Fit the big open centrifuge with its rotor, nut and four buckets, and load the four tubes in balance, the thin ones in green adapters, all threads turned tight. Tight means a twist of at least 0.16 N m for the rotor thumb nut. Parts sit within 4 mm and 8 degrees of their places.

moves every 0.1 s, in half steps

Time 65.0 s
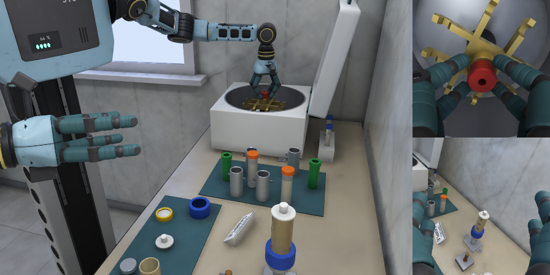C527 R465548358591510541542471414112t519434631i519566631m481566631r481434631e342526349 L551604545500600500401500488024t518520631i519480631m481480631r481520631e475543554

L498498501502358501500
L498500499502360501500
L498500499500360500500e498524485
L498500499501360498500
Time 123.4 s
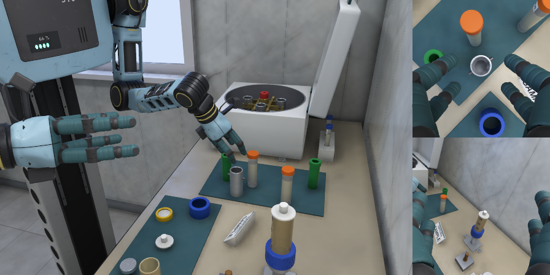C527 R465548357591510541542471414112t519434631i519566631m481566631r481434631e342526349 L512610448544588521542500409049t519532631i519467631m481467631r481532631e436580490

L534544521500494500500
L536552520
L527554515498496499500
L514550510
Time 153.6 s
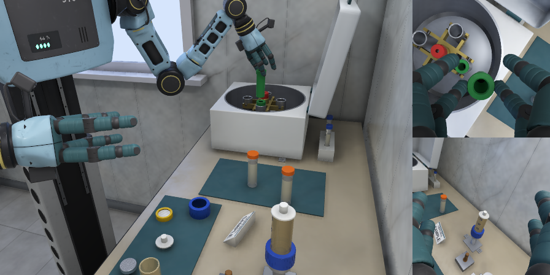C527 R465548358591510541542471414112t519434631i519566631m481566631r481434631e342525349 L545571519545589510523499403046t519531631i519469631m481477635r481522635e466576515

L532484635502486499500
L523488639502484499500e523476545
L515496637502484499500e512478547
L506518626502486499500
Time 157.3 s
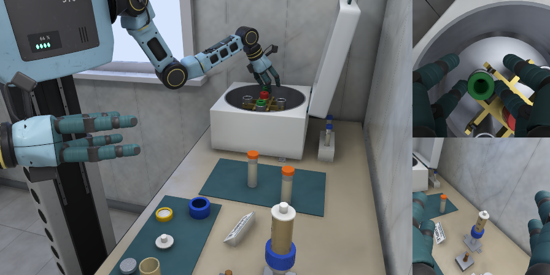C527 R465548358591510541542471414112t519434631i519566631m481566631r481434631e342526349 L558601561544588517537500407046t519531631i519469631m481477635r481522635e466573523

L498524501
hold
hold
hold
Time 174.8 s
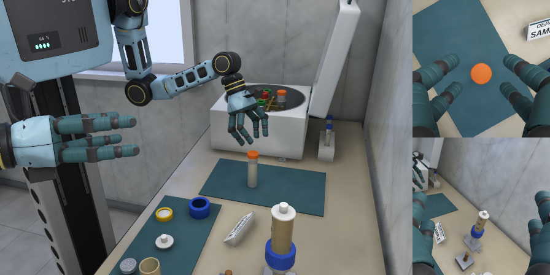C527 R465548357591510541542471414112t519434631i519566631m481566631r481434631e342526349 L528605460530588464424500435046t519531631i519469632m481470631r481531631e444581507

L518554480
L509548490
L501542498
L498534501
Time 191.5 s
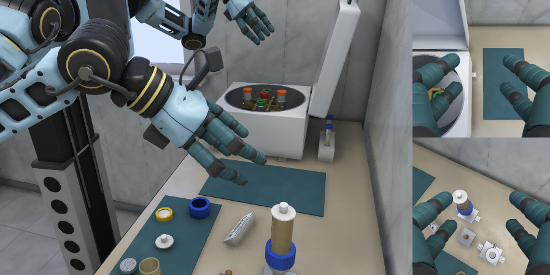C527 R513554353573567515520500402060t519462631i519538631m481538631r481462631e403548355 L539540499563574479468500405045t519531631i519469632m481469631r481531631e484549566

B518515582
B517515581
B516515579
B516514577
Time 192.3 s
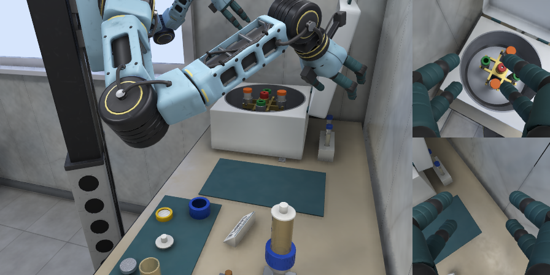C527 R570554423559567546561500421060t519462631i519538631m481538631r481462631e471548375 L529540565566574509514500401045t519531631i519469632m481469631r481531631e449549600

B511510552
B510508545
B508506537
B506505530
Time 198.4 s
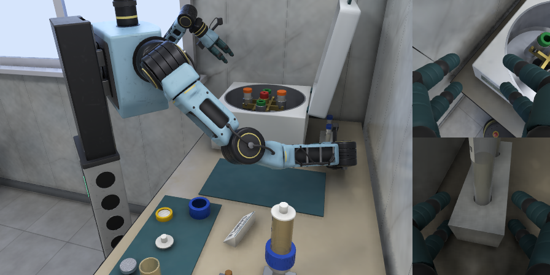C527 R597642496513547587599500486062t519461631i519539631m481539631r481461631e517598432 L516576589564574521532500405045t519531631i519469632m481469631r481531631e432585608

Rt500512500i500488500m500488500r500512500
Rt500502500i500495499m500496499r500505499
Rt500512497i500476494m500479494r500523494
Rt500524491i500459483m500462484r500540483
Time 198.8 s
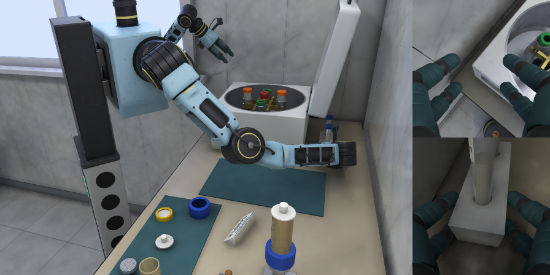C527 R597642496513547587599500486048t519470631i519534632m481531631r481467632e517598432 L516576589564574521532500405045t519531631i519469632m481469631r481531631e432585608

Rt500528489i500454478m500458480r500545479
Rt500525490i500456480m500460481r500543480
Rt500523492i500458482m500461483r500540483
Rt500522492i500459483m500463484r500538484
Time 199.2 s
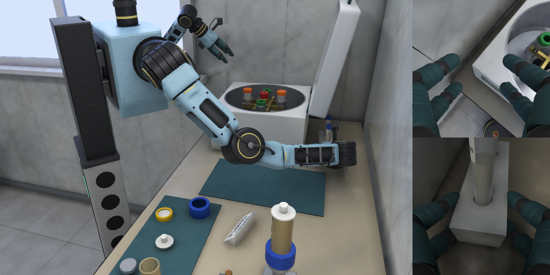C527 R597642496513547587599500486044t519472630i519532631m481530631r481469631e517598432 L516576589564574521532500405045t519531631i519469632m481469631r481531631e432585608

Rt500522493
hold
R497498497t500521493i500460483r500537485
R494494482
R491488463500504500500
R490484445500506500500
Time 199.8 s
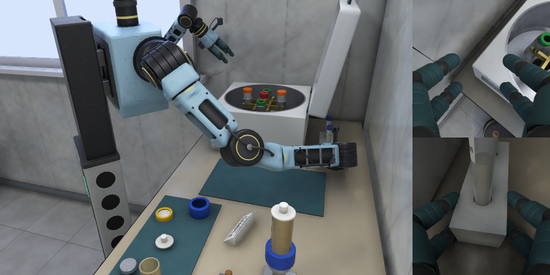C527 R597641493514547587599500485044t518472630i519532631m481530631r481469631e516598430 L516576589564574521532500405045t519531631i519469632m481469631r481531631e432585608

R488480435500506500500 L496498499
R487478424502506501500
R485482417502508501500
R484486407502510499500
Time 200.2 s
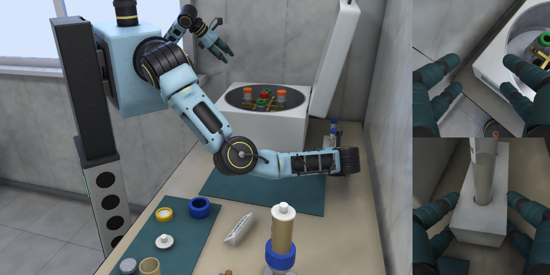C527 R595638480517547586598500480044t518472630i519532631m481530631r481469631e511599422 L516576589564574521532500405045t519531631i519469632m481469631r481531631e432585608

R482492398501510498500
R482498396501510498500
R481504402500510500500
R484508413502508501500
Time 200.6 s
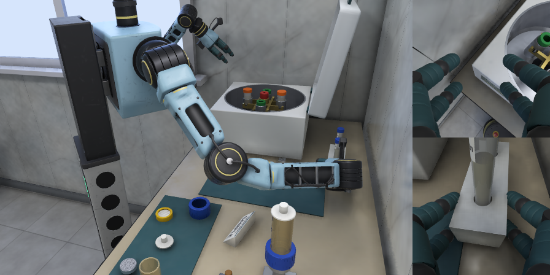C527 R592639462523548585597500474044t518472630i519532631m481530631r481469631e505598413 L516576589564574521532500405045t519531631i519469632m481469631r481531631e432585608

R485510426502506501500
R487510439501506498500
R489512447500506500500
R491508458
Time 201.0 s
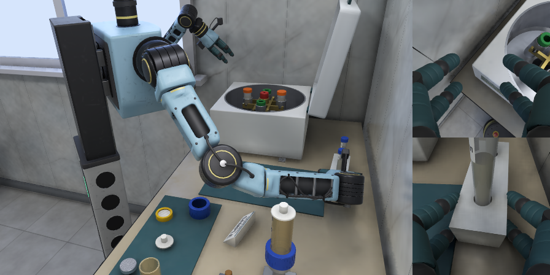C527 R591641452526547584596500471044t518472630i519532631m481530631r481469631e502598409 L516576589564574521532500405045t519531631i519469632m481469631r481531631e432585608

R491506464500504500500
R494506476
hold
hold
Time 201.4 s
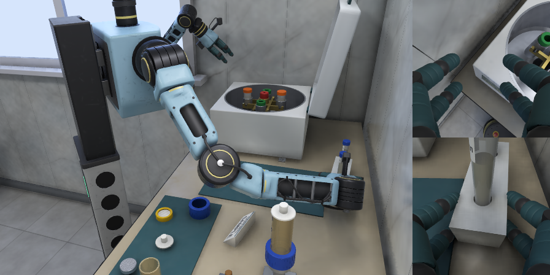C527 R590641449527547584595501469044t518472630i519532631m481530631r481469631e501597408 L515576589564574521532500405045t519531631i519469632m481469631r481531631e432585608

hold
Rt500516495i500469489m500472490r500529490
Rt500506499i500489498m500490498r500510498
Rt500499500i500501500m500501500r500499500
Rt500497500i500503500m500503500r500497500
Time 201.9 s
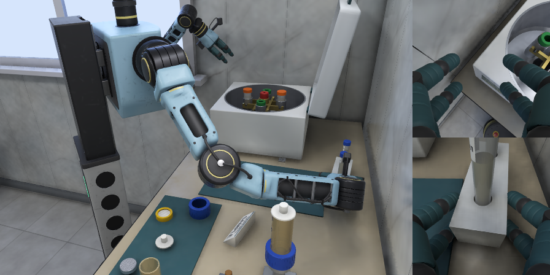C527 R590641449527547584595501469047t518471630i519534631m481531631r481468631e501597408 L516576589564574521532500405045t519531631i519469632m481469631r481531631e432585608

Rt500495500i500505500m500505500r500495500
Rt500489501i500509500m500510500r500490501
R496506499i500507500r500489500
Rt500494501i500503500m500506500r500488500
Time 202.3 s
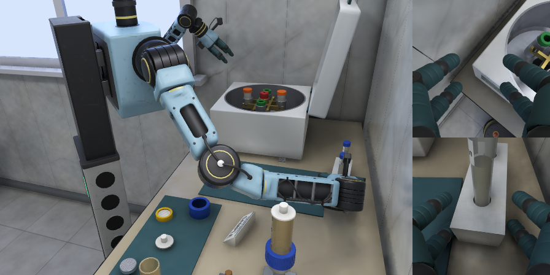C527 R590641448527547584595501469065t518460631i519541631m481540631r481465631e501597408 L516576589564574521532500405045t519531631i519469632m481469631r481531631e432585608

Rm500502500r500487500
Rr500486500
Rr500485500
Rr500484500
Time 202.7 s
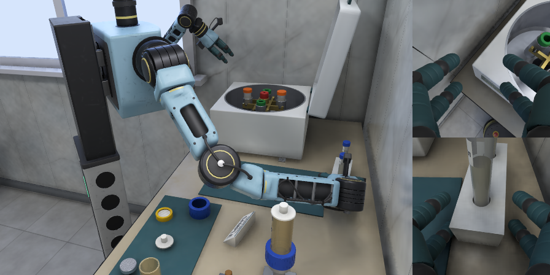C527 R591641448527547584595500469066t518460631i519541631m481541631r481463631e501597408 L516576589564574521532500405045t519531631i519469632m481469631r481531631e432585608

Rr500483500
Rr500483499
Rr500483499
Rr500484499
Rr500485499
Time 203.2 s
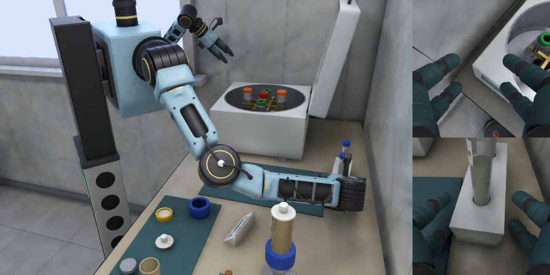C527 R591641448527547584595500469066t518460631i519541631m481541631r481459631e501597408 L516576589564574521532500405045t519531631i519469632m481469631r481531631e432585608

R497492505496500499500
R499468512491504502500
R505434520484510504500e484476460
R508404531475516508500r500508500
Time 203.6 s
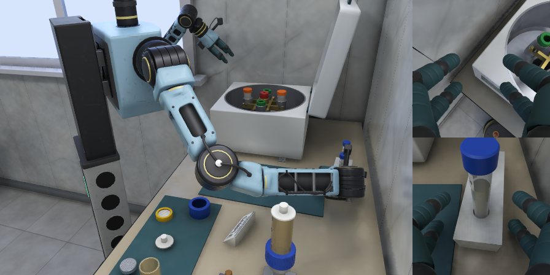C527 R591635450529553580594500466066t518460631i519541631m481541631r481446630e500596405 L516576589564574521532500405045t519531631i519469632m481469631r481531631e432585608

R510386540470520511500r500512501
R512380547467522514500r500512501
R514386549467524516500r500508500
R516396550466524518500r500504500
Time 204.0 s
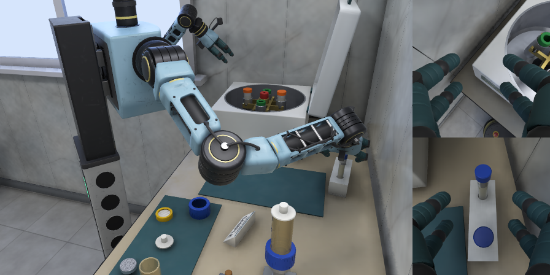C527 R594618456533568566590500456066t518460631i519541631m481541631r481457631e503585396 L516576589564574521532500405045t519531631i519469632m481469631r481531631e432585608

R517410546468526518500
R516422541470526519500
R515434535473524517500
R513448528477520517500
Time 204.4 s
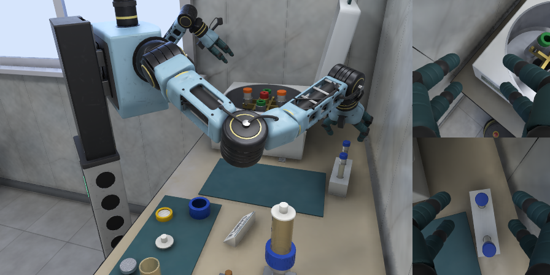C527 R597604464532583545581500442066t518460631i519541631m481541631r481459631e514575399 L516576589564574521532500405045t519531631i519469632m481469631r481531631e432585608

R509462519482514512500
hold
hold
R498496501
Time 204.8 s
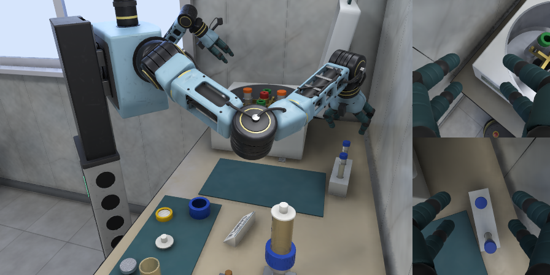C527 R598600465531587539579500438066t518460631i519541631m481541631r481459631e520574404 L516576589564574521532500405045t519531631i519469632m481469631r481531631e432585608

hold
hold
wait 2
R506514510t500512500i500488500m500488500r500512500
R515528523
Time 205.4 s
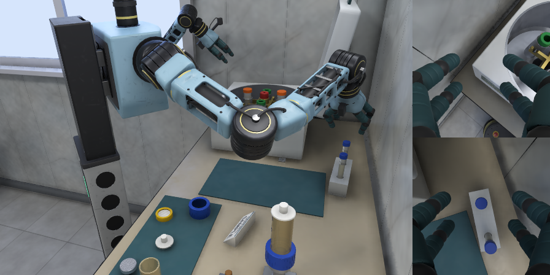C527 R598601466531587539579500438062t518462631i519540631m481539631r481461631e520575404 L516576589564574521532500405045t519531631i519469632m481469631r481531631e432585608

R521544530t500512500i500488500m500488500r500512500
R522552533i500495500m500495500r500505500
R515552523t500504500i500495500m500495500r500505500
R507548512501500498500t500503499i500495499m500495499r500505499
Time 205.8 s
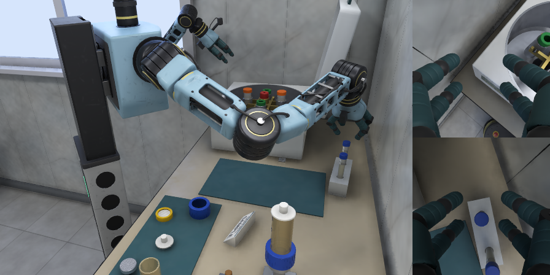C527 R602609471530587539579500438040t518473631i519529631m481529631r481471631e522578410 L516576589564574521532500405045t519531631i519469632m481469631r481531631e432585608

R501542504t500510497i500484496m500485496r500515496
R498534501t500504499i500495499m500495499r500505499
Rt500498501i500501501m500501501r500499501
R498510501
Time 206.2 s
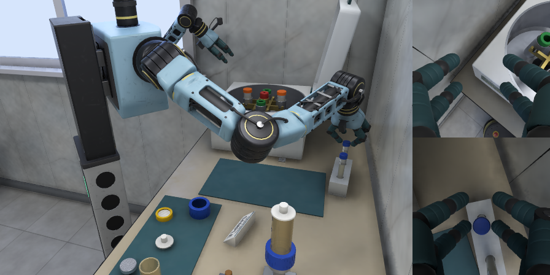C527 R603615471531587539579500438026t518478630i519521630m481521630r481479630e521581410 L516576589564574521532500405045t519531631i519469632m481469631r481531631e432585608

R498502499
Rt500499500i500502500
hold
hold
Rm500494502r500507502
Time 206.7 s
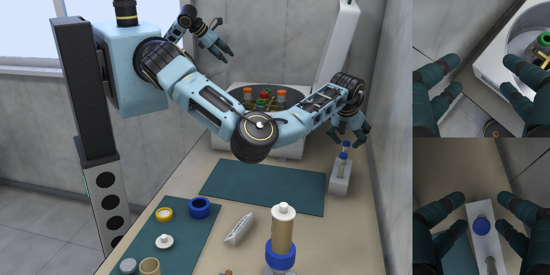C527 R603616471531587539579500438034t518475631i519525631m481525631r481475631e521581410 L516576589564574521532500405045t519531631i519469632m481469631r481531631e432585608

Rm500491500r500509500
Rm500490499r500510499
Rm500489498r500512498
Rm500489498r500512497
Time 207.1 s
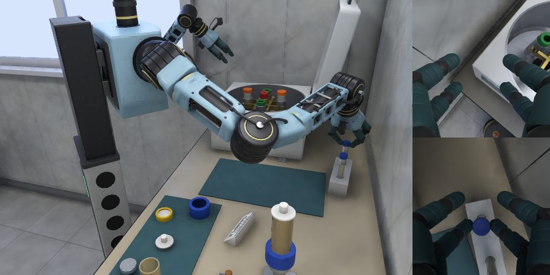C527 R603616471531587539579500438034t518475631i519525631m481518632r481483632e521581410 L516576589564574521532500405045t519531631i519469632m481469631r481531631e432585608

Rm500489498r500512497
Rm500488497
hold
hold
R498474501
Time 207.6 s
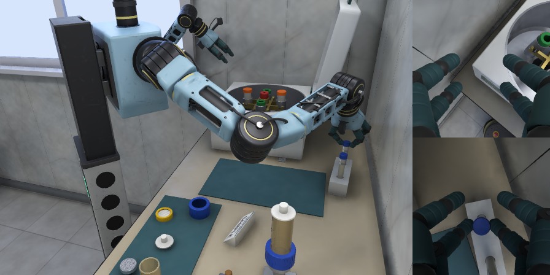C527 R603616471531587539579500438034t518475631i519525631m481516633r481484632e521581410 L516576589564574521532500405045t519531631i519469632m481469631r481531631e432585608

R498446499m500489496
R497412497
R491392494
R484378483
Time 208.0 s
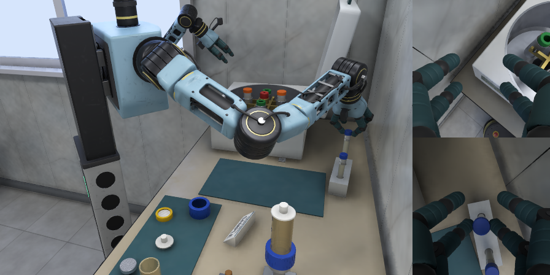C527 R602604471531587539579500438034t518475631i519525631m481516633r481484632e523577410 L516576589564574521532500405045t519531631i519469632m481469631r481531631e432585608

R475378470
R464388457
R456408447
R448444439e465460439
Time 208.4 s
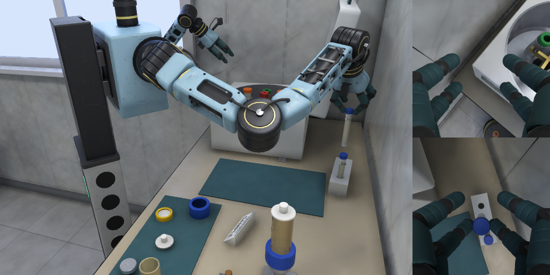C527 R598587466531587539579499438034t518475631i519525631m481516632r481484632e523571405 L516576589564574521532500405045t519531631i519469632m481469631r481531631e432585608

R441476441
R439494463499498502500
R441498497499496502500
R440488540499494502500
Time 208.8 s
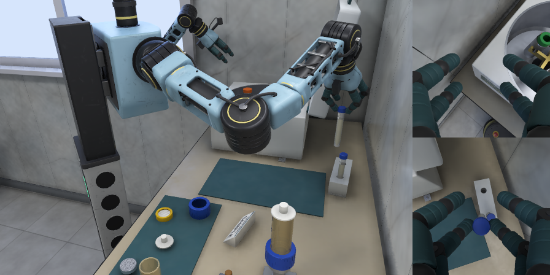C527 R588582458531587539579499439034t518475631i519525631m481516632r481484632e515565395 L516576589564574521532500405045t519531631i519469632m481469631r481531631e432585608

R437476572
R434464592500494500500
R431456602502492501500
R428454605502492501500
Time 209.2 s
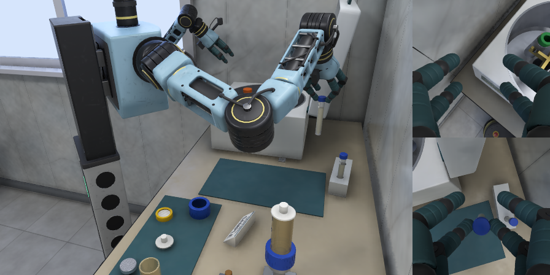C527 R578577472530587540581499441034t518475631i519525631m481516632r481484632e518566398 L516576589563574521532500405045t519531631i519469632m481469631r481531631e432585608

R428454607502492501500
R430456608500492500500
R429456609500492500500
R429464609500492500500e554488585
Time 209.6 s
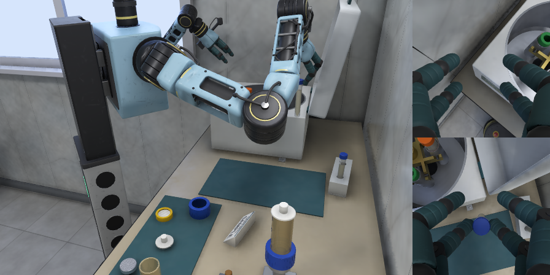C527 R566570490528587541583500445034t518475631i519525631m481516632r481484632e528569411 L516576589563574521532500405045t519531631i519469632m481469631r481531631e432585608

R427472611502492501500e547480581
R427484611502492501500e540472575
R427492611502492501500e536478582
R427500609502492501500
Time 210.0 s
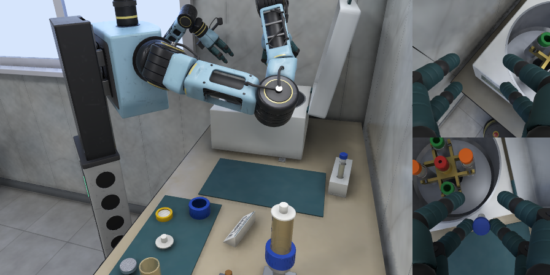C527 R554566509526587542586499448034t518475631i519525631m481516632r481484632e535565425 L516576589564574521532500405045t519531631i519469632m481469631r481531631e432585608

R430506606502492501500e524486589
R441516588e515486566
R456524565502496501500e508490546
R474522535
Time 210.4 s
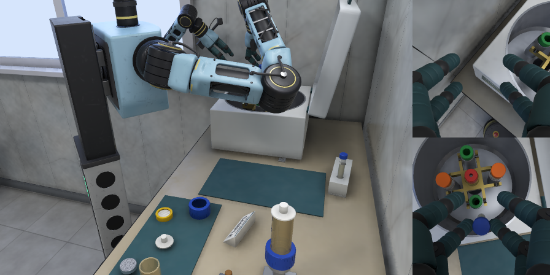C527 R545568524525587543587499451034t518475631i519525631m481516632r481484632e539562438 L516576589564574521532500405045t519531631i519469632m481469631r481531631e432585608

hold
hold
R498500499
hold
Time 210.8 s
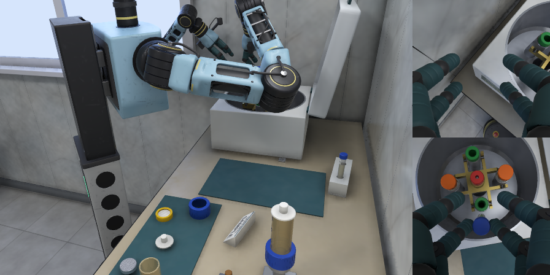C527 R543570527524587544587500451034t518475631i519525631m481516632r481484632e539563439 L516576589564574521532500405045t519531631i519469632m481469631r481531631e432585608

hold
R505498512
R513498522
R518496534
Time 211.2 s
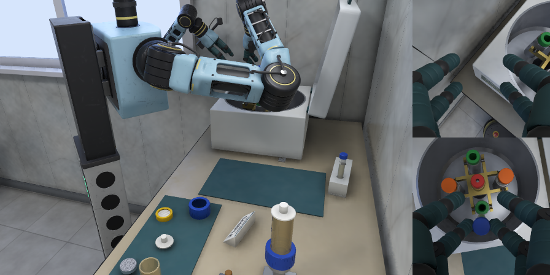C527 R544570529524587544587500451034t518475631i519525631m481516632r481484632e539563441 L516576589564574521532500405045t519531631i519469632m481469631r481531631e432585608

R520498534502498499500
R512508524
R505518512
R499524502
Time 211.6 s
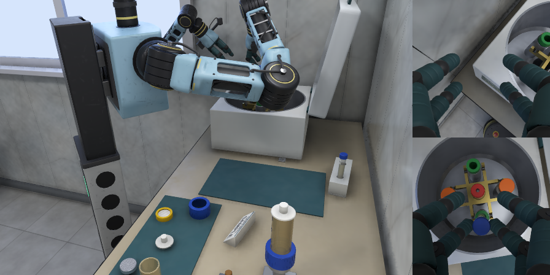C527 R546572534524586545588500452034t518475631i519525631m481516632r481484632e539563444 L516576589564574521532500405045t519531631i519469632m481469631r481531631e432585608

R499524498
R499526498
R499530498
R498542499
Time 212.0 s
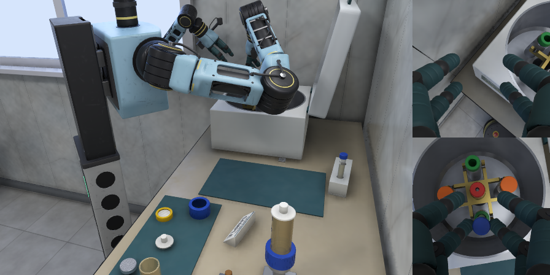C527 R547577534524586545588500452034t518475631i519525631m481516632r481484633e539565442 L516576589564574521532500405045t519531631i519469632m481469631r481531631e432585608

R499550498
R499556498
R499558498
R499562498
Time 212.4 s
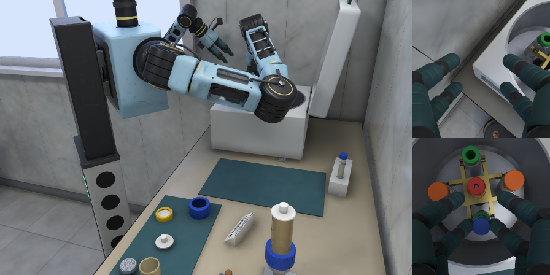C527 R547585534524586545588500452034t518475631i519525631m481516632r481484633e537570440 L516576589564574521532500405045t519531631i519469632m481469631r481531631e432585608

R499560498
R498550499e492516485
R496538499
R497522497
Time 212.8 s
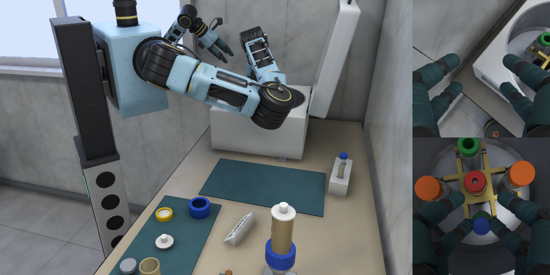C527 R547595534524586545588500452034t518475631i519525631m481516632r481484633e536573437 L516576589564574521532500405045t519531631i519469632m481469631r481531631e432585608

hold
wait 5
R501500498
hold
hold
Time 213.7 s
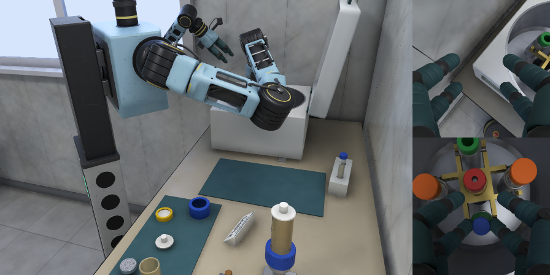C527 R547596533524586545588500452034t518475631i519525631m481516632r481484633e535574437 L516576589564574521532500405045t519531631i519469632m481469631r481531631e432585608

hold
Rm500492497r500509497
Rm500497499r500503499
Rt500499500i500501500m500501500r500499500
Rt500496500i500504500m500503500r500497500
Rt500498500i500502500m500503500r500497500
Rt500501500i500499500
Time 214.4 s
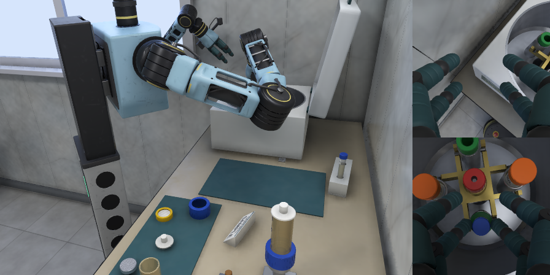C527 R547596533524586545588500452039t518472631i519527631m481519633r481481633e535574437 L516576589564574521532500405045t519531631i519469632m481469631r481531631e432585608

Rm500506499r500493499
Rm500507499r500493499
Rm500505499r500495499
R499484498500502500500r500498499
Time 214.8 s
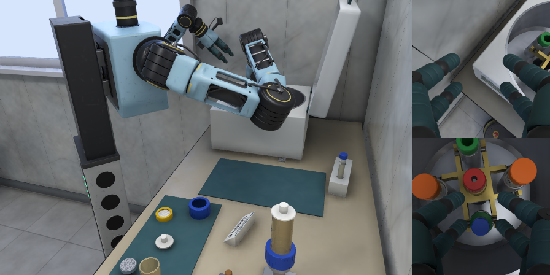C527 R547596533524586545588500452034t518475631i519525631m481525632r481475632e535574437 L516576589564574521532500405045t519531631i519469632m481469631r481531631e432585608

R500462494
R501444482500506500500
R506440462500512500500
R513454435500520500500
